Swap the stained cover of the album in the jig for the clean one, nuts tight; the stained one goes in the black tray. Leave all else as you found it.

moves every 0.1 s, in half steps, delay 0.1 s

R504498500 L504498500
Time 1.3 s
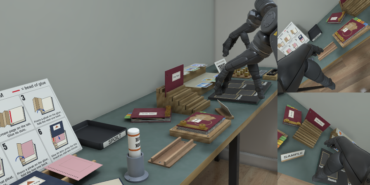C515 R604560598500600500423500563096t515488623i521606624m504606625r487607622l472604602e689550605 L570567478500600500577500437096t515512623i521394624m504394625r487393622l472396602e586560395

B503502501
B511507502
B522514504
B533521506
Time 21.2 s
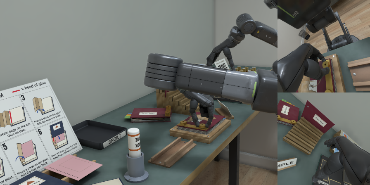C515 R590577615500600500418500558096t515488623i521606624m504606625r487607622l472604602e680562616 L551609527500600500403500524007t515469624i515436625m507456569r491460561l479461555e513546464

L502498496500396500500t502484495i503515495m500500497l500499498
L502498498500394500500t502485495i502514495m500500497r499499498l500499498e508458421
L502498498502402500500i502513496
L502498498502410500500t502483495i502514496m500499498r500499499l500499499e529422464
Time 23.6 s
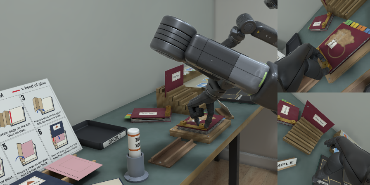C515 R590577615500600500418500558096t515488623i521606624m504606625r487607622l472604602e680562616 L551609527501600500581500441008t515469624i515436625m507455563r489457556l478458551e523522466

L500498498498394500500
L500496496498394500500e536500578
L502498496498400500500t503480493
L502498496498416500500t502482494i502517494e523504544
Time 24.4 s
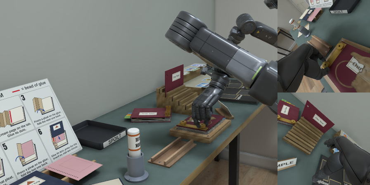C515 R590577615500600500418500558096t515488623i521606624m504606625r487607622l472604602e680562616 L552609527500600500583500555008t515469624i515436625m507455563r489457556l478458551e533523488

hold
Lt502482494i503516495
Lt502483495
Lt501490497i501510497
L500498496500502498500t500498500i500502500
L500498496500508498500t500501500i500499500
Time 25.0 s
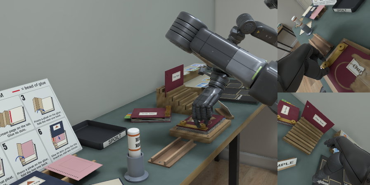C515 R590577615500600500418500558096t515488623i521606624m504606625r487607622l472604602e680562616 L552609527500600500582500557009t515469624i515436625m507455563r489457556l478458551e533523488

L502498498500516500500t500501500i500498500
L502498498500528500500t500501500i500498500
L502498498502550500500t500502500i500498500
L500498498502572500500t500506500i500496500m500501503r500501502l500501502
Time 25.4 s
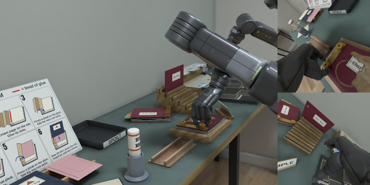C515 R590577615500600500418500558096t515488623i521606624m504606625r487607622l472604602e680562616 L552609527500600500591500542012t516471624i515433625m507455563r489457556l478458551e532522485

L500498496500588500500i500496500m500501507r501503504l500501503e483486455
L500498496500600500500i500498500m500502507r500502506l501502506
L500496498502602500500m500500506r500501504l501501504e468494420
L500498498502604500500m499500505l500500503
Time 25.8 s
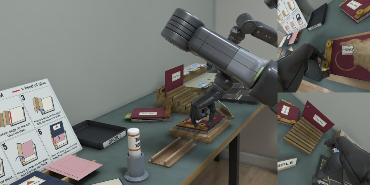C515 R590577615500600500418500558096t515488623i521606624m504606625r487607622l472604602e680562616 L552609527501600500597499475018t515477624i515429625m507457570r490460561l478460556e526520472

L500498498502604500500m500500502r500500502l500500502e464514394
L500498496500606500500m500500502
L500498496500604500500r500500502e480516391
L500498498502594500500r500500502l501500501
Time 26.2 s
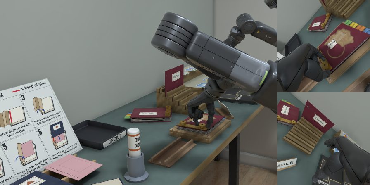C515 R590577615500600500418500558096t515488623i521606624m504606625r487607622l472604602e680562616 L552609527500600499551499414019t515477624i515429625m507457573r490460564l478460558e520523449

L500498498502576500500r500500502e504494448
L500498498502558500500
L500498498500552498500l500501501e526458500
L498498498500548498500
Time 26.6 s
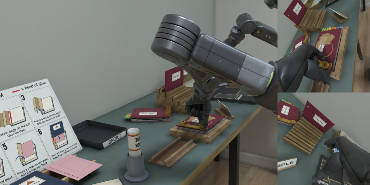C515 R590577615500600500418500558096t515488623i521606624m504606625r487607622l472604602e680562616 L552609527500600499498499400019t515477624i515429625m507457574r490460566l479460559e522519442

L498496502502540500500
L498496502502536502500e479532488
L500498498500536502500
L500500494500536500500e456588469
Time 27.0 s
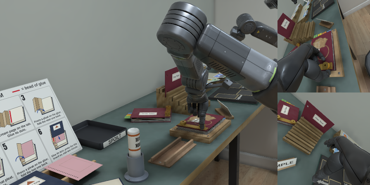C515 R590577615500600500418500558096t515488623i521606624m504606625r487607622l472604602e680562616 L552609528500600500469500405019t515477624i515429625m507457574r490460566l479461560e520522441

L502500496500536500500
L502498498500546500500e465592489
L502496498500568500500e466608506
L498500496500588500500
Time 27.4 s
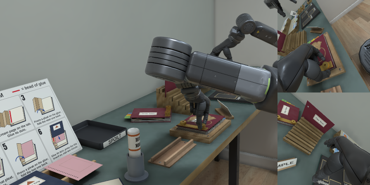C515 R590577615500600500418500558096t515488623i521606624m504606625r487607622l472604602e680562616 L552609527500600499439499420019t515477624i515429625m507457574r490460566l479461560e512543439

L498500498502600500500
L502498500502604500500e494534579
L504498498500606500500
L502498498500606500500e509510596
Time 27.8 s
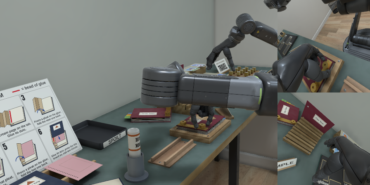C515 R590577615500600500418500558096t515488623i521606624m504606625r487607622l472604602e680562616 L551609527500600500402500482019t515477624i515429625m507457574r490460566l479461560e511553454

L500498498500606500500
L500498498500604502500e523494593
L500500498500604502500e526486584
L500500498500606502500e530482578
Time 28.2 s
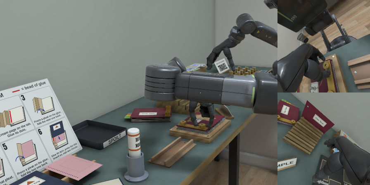C515 R590577615500600500418500558096t515488623i521606624m504606625r487607622l472604602e680562616 L552609527501600500418501557019t515477624i515429625m507457574r490460566l479461560e515552473

L500500498500604502500e533468568
L500498496500602502500e532464556
L500498496500586502500e525474538
L500498498500568502500e522468526
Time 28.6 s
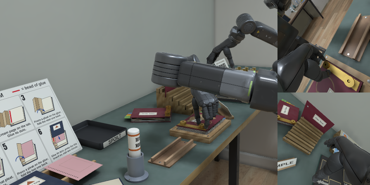C515 R590577615500600500418500558096t515488623i521606624m504606625r487607622l472604602e680562616 L552609527501600500473500596019t515477624i515429625m507457574r490460566l479461560e520547483

L500498498500546502500
L502498498500526500500t500497500i500503500e509484507
L500498498t500495500i500505500
L500498496500498500500i500505500
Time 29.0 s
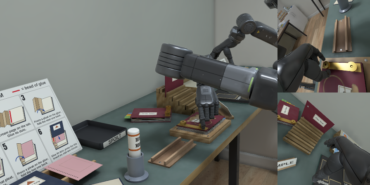C515 R590577615500600500418500558096t515488623i521606624m504606625r487607622l472604602e680562616 L552609527500600500511500599016t516475624i515431625m507457574r490460566l479461560e524542487

L500498496500488500500t500495500i500505500
L500498498500476500500t500495499i500505499
L500498498502454500500t501482494i502517494m500500498r500499498l500499498
L500498498502432500500t503472489i505526489m500500497r500500497l501500497e486506479
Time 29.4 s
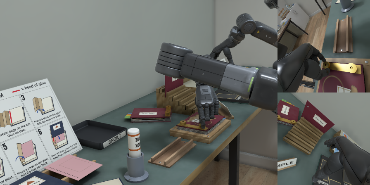C515 R590577615500600500418500558096t515488623i521606624m504606625r487607622l472604602e680562616 L552609527500600500497500600009t515471624i515436625m507457574r490460566l479461560e522543486

L500498496500412500500t503474490m500500497r500500497l501499497
L500498496500400500500t505473489i499527488m500500497r500500497l501499497e477504454
L498496496500396500500t513467484i491529483m500500497r500500497
L500496496500396500500t518466483i494532481m500500497r500500497l500500498e475496430
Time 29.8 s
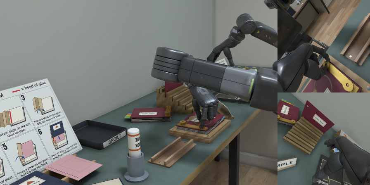C515 R590577615500600500418500558096t515488623i521606624m504606625r487607622l472604602e680562616 L552609527500600500435500576002t505466622i524440625m507457570r490460562l479460556e517544476

L502496496502396500500t520466484i501532483m500500497r500500497l500500498
L500496498502394500500t519471488i502524489m500500497l500500498e479492411
L500498498500394498500t514478492i501517493m500500497r500499497l500499498
L500498496500394500500t505485495i502511496m500500497l500499498e493480410
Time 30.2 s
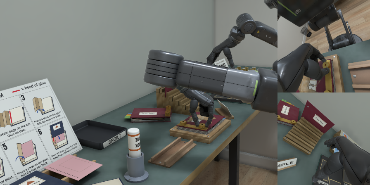C515 R590577615500600500418500558096t515488623i521606624m504606625r487607622l472604602e680562616 L551609528500600500400500508007t520469624i515438625m507457566r490460559l479460553e513543458

L501498492500396500500t498491497i501507497m500499498e504462415
L503498492502398500500t495494498i501506498r500499499l500499499e514448425
L504498494502400500500t497492498i501509498m500498499e526430446
L504498498502408500500t501484495i503517495m500499500r500498500
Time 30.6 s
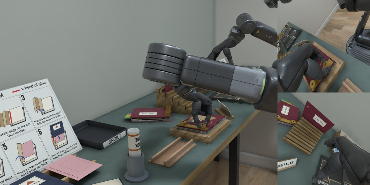C515 R590577615500600500418500558096t515488623i521606624m504606625r487607622l472604602e680562616 L551609527500600500424500435009t517470624i515436625m507456563r490458557l478458551e516532442

L502498498500434500500t504473490i505527489
L502498498500464500500t504473489
L502498498500478502500i505525490r499500499
L504498496500482502500t502475491i504523491
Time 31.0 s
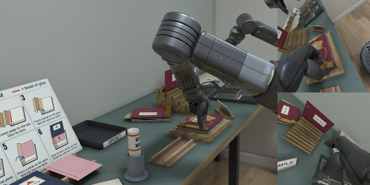C515 R590577615500600500418500558096t515488623i521606624m504606625r487607622l472604602e680562616 L551609527501600500458500409008t517469624i515437625m507455563r490457557l478458551e523517444

L504498496500482502500t502477492i504522492
L502498496500482502500t502479493i504521493
L502498498500482502500t502481494i503518494m500500499e530464522
L502498496500484500500t502484495i502516494e515484511
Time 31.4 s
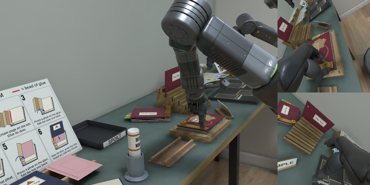C515 R590577615500600500418500558096t515488623i521606624m504606625r487607622l472604602e680562616 L551609527500600500470500405008t517469624i516437625m507455563r490457556l478458551e529509448

L502498496500484500500t502487496i501513496e506492504
L502500496498482500500t502489497i502511497
L502500496498480500500t502488497i502513496
L504500496500462500500t502487496i502515495
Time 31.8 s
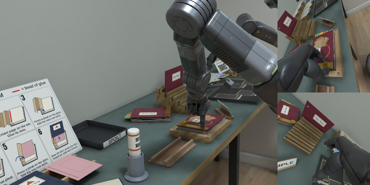C515 R590577615500600500418500558096t515488623i521606624m504606625r487607622l472604602e680562616 L552609527500600499484499401009t516469624i515436625m507455562r489457556l478458551e529509447

L502500496500440500500
L500498498500428500500
L500498498500416500500t503485496i503517495
L502498498500400502500t502484495i503518494e502502582
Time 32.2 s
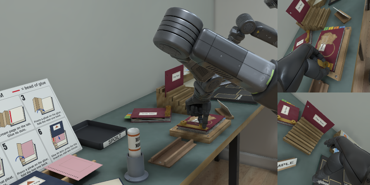C515 R590577615500600500418500558096t515488623i521606624m504606625r487607622l472604602e680562616 L551609527501600499528499404009t516469624i515436625m507455562r489457556l478458551e521520447

L502498498500394502500e524482611
L502498498500392500500i502516494
L500498498498392500500e542484611
L500498498498394500500e535502600
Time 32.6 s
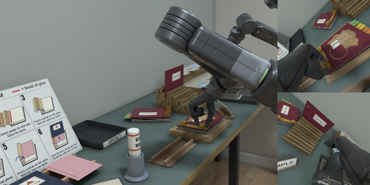C515 R590577615500600500418500558096t515488623i521606624m504606625r487607622l472604602e680562616 L552609527501600501588499452009t516470624i515437625m507455562r489457556l478458551e527517470

L500498498498394502500t502482494i503517494
L502498496498396500500t502481494i503519494
L502498496498408500500t502480493i503519493
L502498496498426500500
